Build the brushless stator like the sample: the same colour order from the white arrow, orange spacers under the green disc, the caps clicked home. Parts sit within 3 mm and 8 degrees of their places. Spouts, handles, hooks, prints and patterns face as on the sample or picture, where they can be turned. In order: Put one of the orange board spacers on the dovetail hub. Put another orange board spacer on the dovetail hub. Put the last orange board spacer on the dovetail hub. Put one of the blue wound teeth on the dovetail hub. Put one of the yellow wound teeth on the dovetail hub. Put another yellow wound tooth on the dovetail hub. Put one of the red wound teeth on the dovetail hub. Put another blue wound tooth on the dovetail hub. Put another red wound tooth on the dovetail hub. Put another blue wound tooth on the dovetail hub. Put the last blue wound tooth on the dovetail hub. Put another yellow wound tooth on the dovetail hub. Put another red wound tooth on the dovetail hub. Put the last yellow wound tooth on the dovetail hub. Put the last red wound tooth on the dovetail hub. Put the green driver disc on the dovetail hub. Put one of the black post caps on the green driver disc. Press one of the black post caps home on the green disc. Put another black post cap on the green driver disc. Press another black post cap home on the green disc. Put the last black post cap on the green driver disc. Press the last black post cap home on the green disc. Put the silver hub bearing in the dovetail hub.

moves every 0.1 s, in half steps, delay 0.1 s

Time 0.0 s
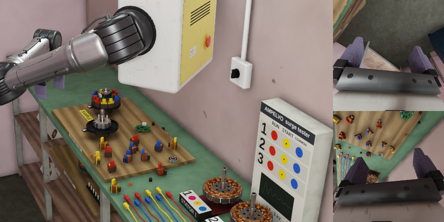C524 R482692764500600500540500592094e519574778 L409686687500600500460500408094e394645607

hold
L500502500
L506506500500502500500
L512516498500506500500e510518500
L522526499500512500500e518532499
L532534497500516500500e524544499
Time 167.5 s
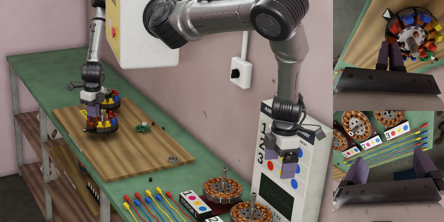C524 R585692583500600500524500403094e564574549 L436740759500600500554500584008e444633814

hold
L500502500
L500504502500500502500
L500506502
L500506500
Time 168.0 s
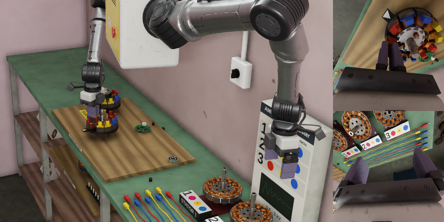C524 R585692583500600500524500403094e564574549 L436741760499600500554500584008e444634814

L500508500
L500510500
L500510500
L498510500
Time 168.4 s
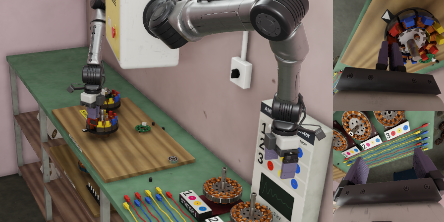C524 R585692583500600500524500403094e564574549 L436743760499600500554501584008e444635813

L500510500
L500510500
L500510500
L500510500
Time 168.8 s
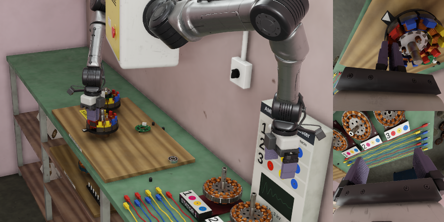C524 R585692583500600500524500403094e564574549 L436745760499600500554501584008e443637812

L500510500
L500510500
L500512500
L500512502
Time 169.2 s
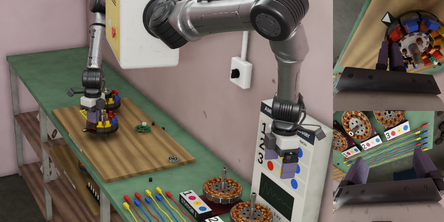C524 R585692583500600500524500403094e565574549 L436747759500600500554500584008e443638812

L500514502
L500514502
L500514500
L500514500
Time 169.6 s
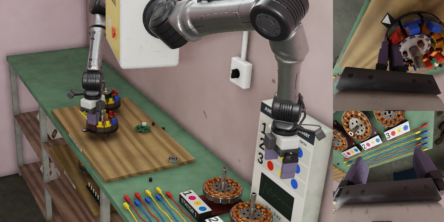C524 R585692583500600500524500403094e565574549 L436749759500600500554500584008e443639811

L500512502
L500510502
L500508502
L500504502
L500502502
hold
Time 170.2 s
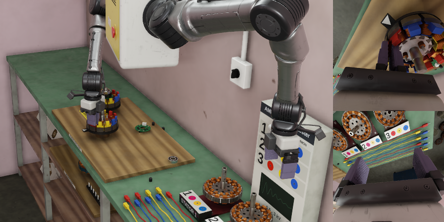C524 R585692583500600500524500403094e564574549 L436749759499600500554501584008e443640811

hold
L500502502500500500510
L500502502500500500507
hold
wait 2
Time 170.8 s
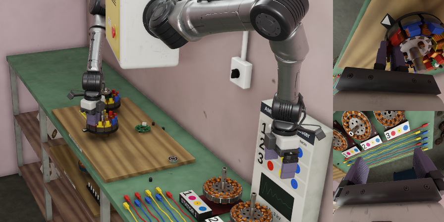C524 R585692583500600500524500403094e564574549 L436749760500600500554501584015e443640811

hold
L500482498
L500452498
L506430504500502500500
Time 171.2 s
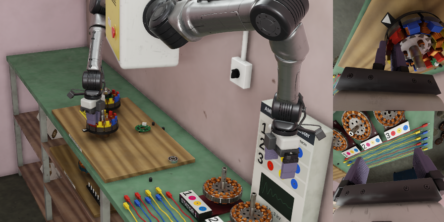C524 R585692583500600500524500403094e564574549 L436745759499600500554501584015e443636812

L516424511500504500500
L535442519500510500500
L557472530500518500500
L574494541500524500540
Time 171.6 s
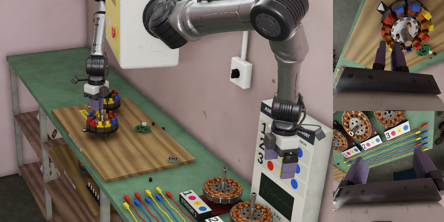C524 R585692583500600500524500403094e565574549 L443733763499600500560501580015e449626818

L582502545500526500540
L586500547500528498540
L586500547500528498540
L586506549500528500540
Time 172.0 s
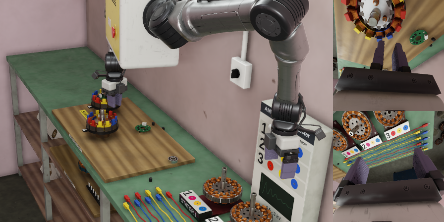C524 R585692583500600500524500403094e564574549 L462733773500600500575500566029e455621821

L586518547500528500540
L584532545500528500540
L578550543500526500535
L567560537500522500500
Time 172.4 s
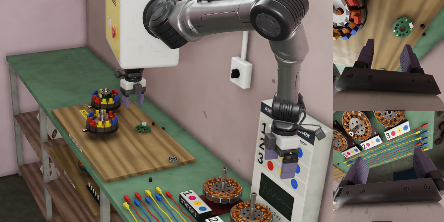C524 R585692583500600500524500403094e564574549 L480740783500600500587500549065e458625821

L545564524500514500500
L522564513500508500500e515554487
L508564504
L502554500
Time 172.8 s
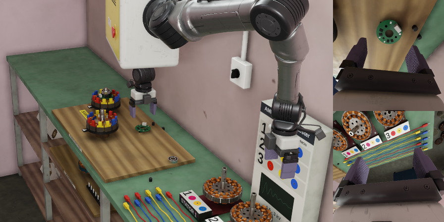C524 R585692583500600500524500403094e564574549 L486754787500600499590500543082e461636818

L498538498
L498522500
hold
hold
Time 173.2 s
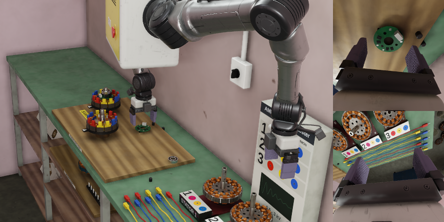C524 R585692583500600500524500403094e564574549 L486759787500600500590500543082e461641817

hold
L500514500
L500528500
L500534498
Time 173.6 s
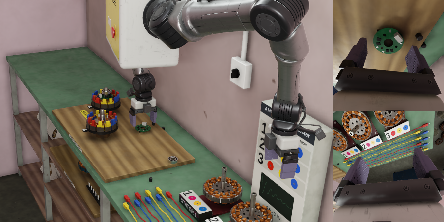C524 R585692583500600500524500403094e565574549 L486762787500600500590500543082e461644815

L500532500
L500520502
hold
hold
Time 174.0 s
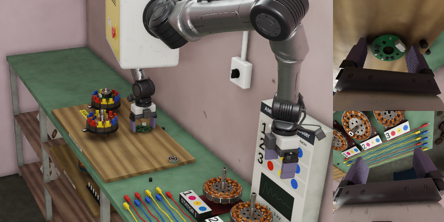C524 R585692583500600500524500403094e564574549 L486767787500600500590500543082e462647814

L500500498500500500460
L500500498500500500460
L500500500500500500460
hold
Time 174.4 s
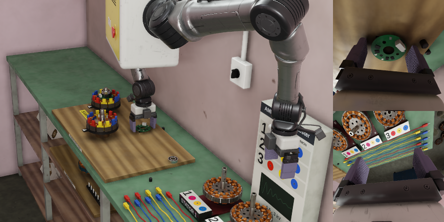C524 R585692583500600500524500403094e564574549 L486767787500600500590500543077e462647814

L500500500500500500460
L500500500500500500460
L500496500500500500490
L496482498500496500490
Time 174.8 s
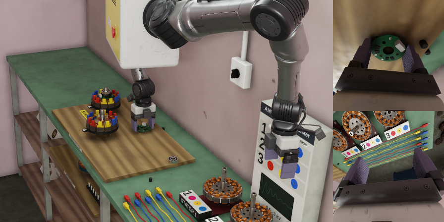C524 R585692583500600500524500403094e564574549 L486766787500600500590500543067e462647814

L492462498500490500490
L486434497502480500500
L482412495500472500500
L478402493500466500500
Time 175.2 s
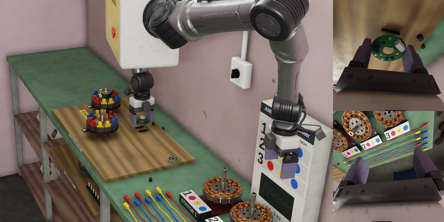C524 R585692583500600500524500403094e565574549 L483753786500600500583500555067e459636818

L478404491500464500500
L476424489500464498500
L476450491500462498500
L476476491498462500500
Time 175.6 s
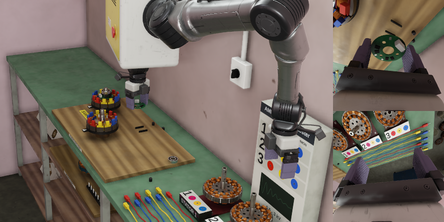C524 R585692583500600500524500403094e565574549 L478737784500600501565499576067e458621822

L476492491498464500500
L476500491500464500500
L476500491500464500500
L476500491500464500500
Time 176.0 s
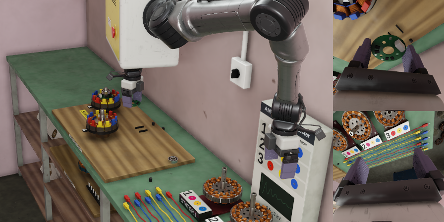C524 R585692583500600500524500403094e564574549 L473736782500600500543500590067e457620822

L476500491500462500500
L474502491500462500500
L474500491500464500500
L476500491500464500500
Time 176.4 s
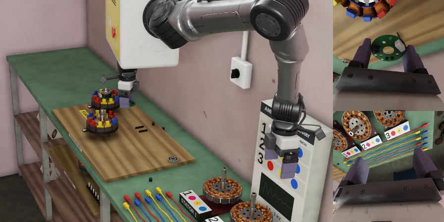C524 R585692583500600500524500403094e564574549 L468736780500600500516500599067e455620822

L476500491500464500500
L476500491500464500500
L476500493500462500500
L476500491500462500500
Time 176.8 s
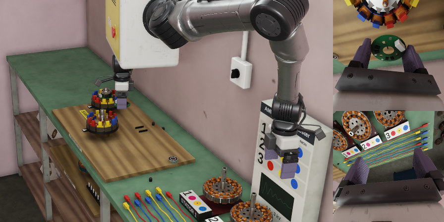C524 R585692583500600500524500403094e564574549 L463736778500600500488500599067e454621821

L476500491500464500500
L476500491500464500500
L476500493500464500500
L476500491500462500500
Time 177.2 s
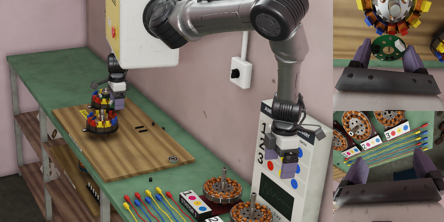C524 R585692583500600500524500403094e564574549 L458736777500600500462500593067e452621821

L476500491500462500500
L476500491500464500500
L476500491500464500500
L476500491500464500500
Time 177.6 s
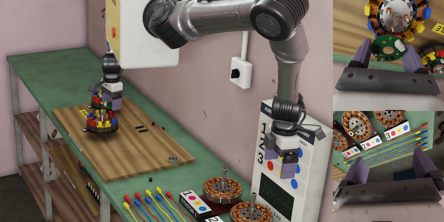C524 R585692583500600500524500403094e564574549 L453736775500600500438500578067e450622820

L476500491500464500500
L476500491500462500500
L476500491500462500500
L478500491500466500500
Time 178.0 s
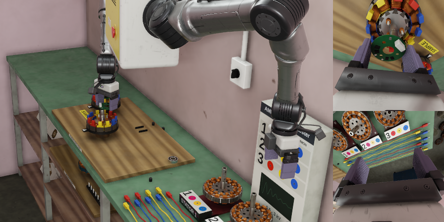C524 R585692583500600500524500403094e564574549 L448736773500600500419500558067e448622819

L480500493500470500500
L486506495500476500500
L490512498500484500500
hold
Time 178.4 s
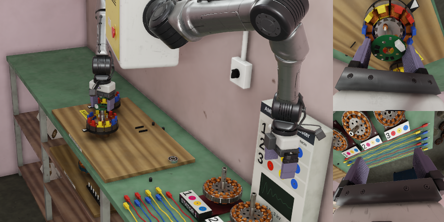C524 R585692583500600500524500403094e564574549 L444737772500600500410500543067e446624818

L498502498
hold
hold
hold
L500502500498500500500
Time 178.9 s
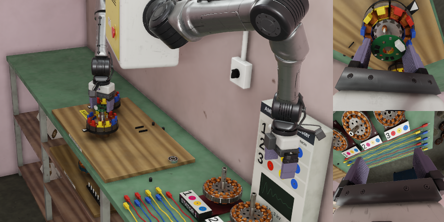C524 R585692583500600500524500403094e564574549 L444738771500600500409500542067e446624818

L502504498
L502508498
L500510500
L500512502
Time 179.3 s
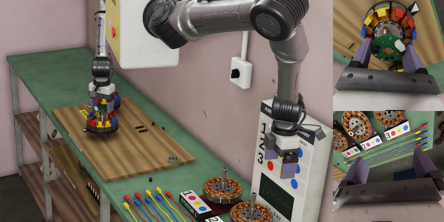C524 R585692583500600500524500403094e564574549 L444739771500600499409500542067e445625817

L500512502
L500512500
L500510498
L500510498
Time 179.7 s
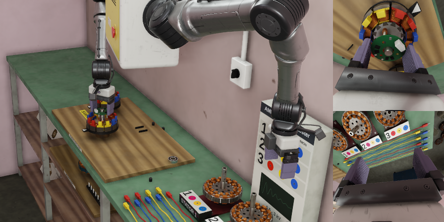C524 R585692583500600500524500403094e564574549 L444742771500600499409500542067e444627816

L500512500
L500512500
L500512500
L500512500
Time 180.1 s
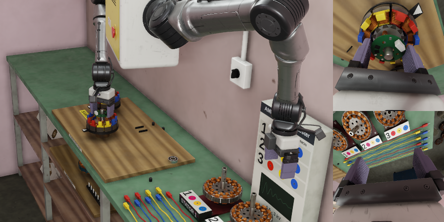C524 R585692583500600500524500403094e564574549 L444744771500600499409500542067e444629815

L500510500e504510498
L500510500
L500512502
L498512500
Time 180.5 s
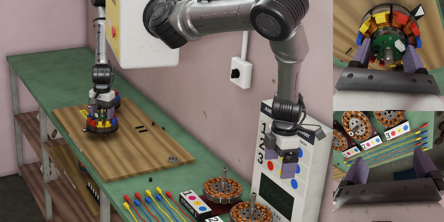C524 R585692583500600500524500403094e565574549 L444747771500600499409500542067e444631814

L500510500
L502510500
L500510500
L500508500
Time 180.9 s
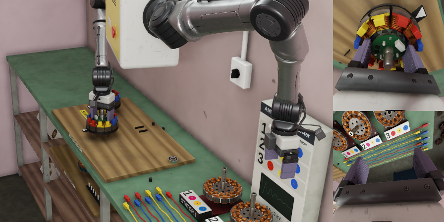C524 R585692583500600500524500403094e565574549 L444749771500600499409500542067e443633814

hold
L500500500
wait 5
L500500500500500500510
L500500500500500500507
hold
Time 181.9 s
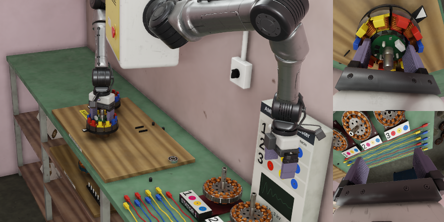C524 R585692583500600500524500403094e565574549 L444749771500600499409500542068e443633813

hold
L500488500
L500462500
L504442502
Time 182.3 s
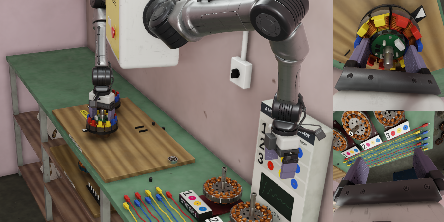C524 R585692583500600500524500403094e565574549 L444746771500600499409500542074e444630815

L514438507500504498500
L530450511500508498500
L547474518500514500500
L561494524500518500500
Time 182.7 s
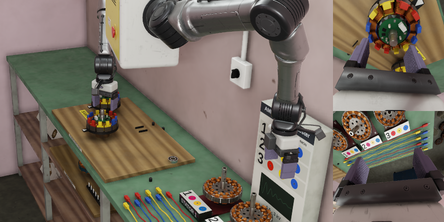C524 R585692583500600500524500403094e565574549 L450735774501600500412501548074e450621819

L569500527500522500500
L573500529500522500460
L575500529500522500460
L575500529500522500460
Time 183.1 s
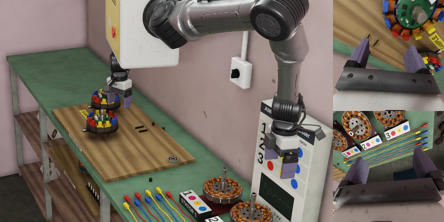C524 R585692583500600500524500403094e565574549 L466735779501600499421501561070e454620821

L573500531500522500460
L575506531500522500464
L575518529500522500500
L573536527500522500500
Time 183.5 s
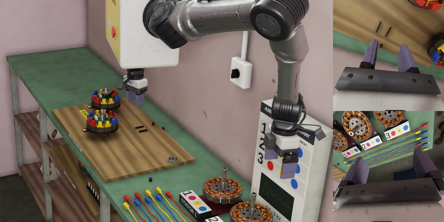C524 R585692583500600500524500403094e565574549 L482737786500600499432501573034e457622822

L573556529502522500500
L573568529502522500500
L573574529500522500500
L571574529500522500500
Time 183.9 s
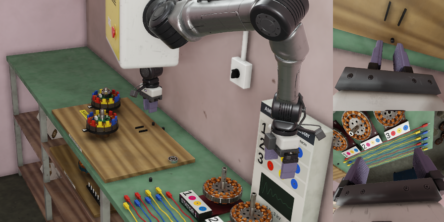C524 R585692583500600500524500403094e565574549 L497751792500600500444500583025e459637818

L569572527500522500500
L557562522500518500500
L539546516502512500500
L522528509502508500500
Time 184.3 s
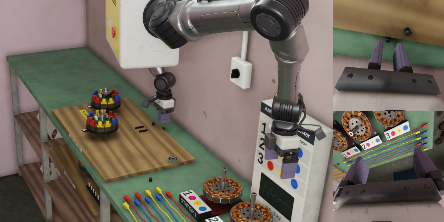C524 R585692583500600500524500403094e565574549 L510764797500600500456500590025e466651813

hold
L502502502
hold
hold
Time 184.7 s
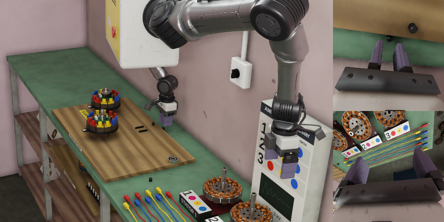C524 R585692583500600500524500403094e565574549 L511766797500600500457500590025e467652812

L498510500
L498518500
L498522498
L500520500
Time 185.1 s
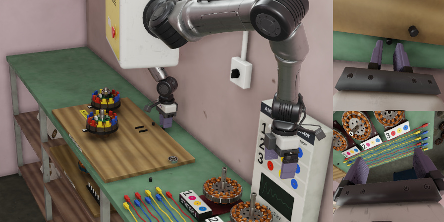C524 R585692583500600500524500403094e565574549 L511769797500600500457500590025e467654810

L500512500
hold
hold
L500500500500500500475
L500500500
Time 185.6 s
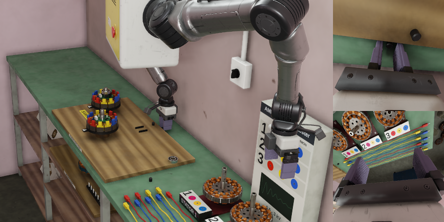C524 R585692583500600500524500403094e565574549 L511770797500600500457500590025e468656810

hold
hold
hold
hold
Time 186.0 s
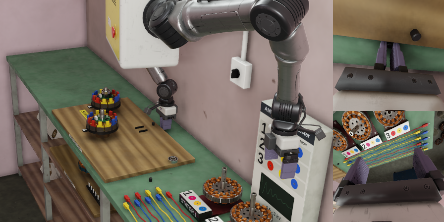C524 R585692583500600500524500403094e565574549 L511770797500600500457500590011e468656810

L500490500e504488508
L500472500
L502444502
L500418500
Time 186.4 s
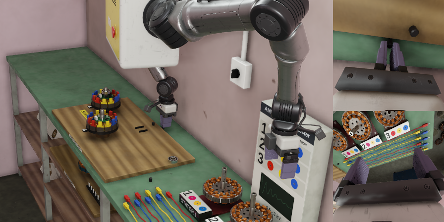C524 R585692583500600500524500403094e565574549 L511764797500600500457500590011e467650813

L494400498
L482394493
L459408484
L431432475
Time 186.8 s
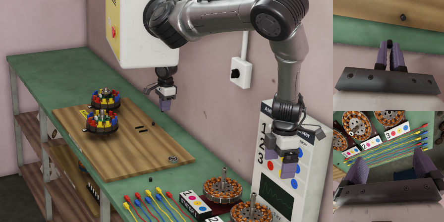C524 R585692583500600500524500403094e565574549 L506743796500600501457500590011e463632820

L411462467498498500500
L401484460
L397498460500498500500
L395502460
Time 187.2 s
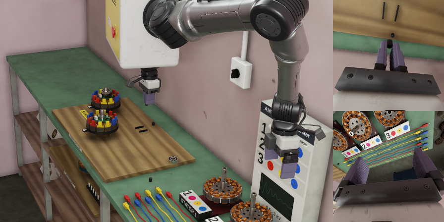C524 R585692583500600500524500403094e565574549 L486738788500600500456500590011e458623822

L397500460500498500500
L397500462
L399504462
L405512464500498500500
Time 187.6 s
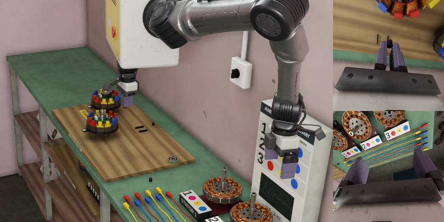C524 R585692583500600500524500403094e565574549 L464738780500600500455500589011e454622821

L423518471
L447520480
L472516489
hold
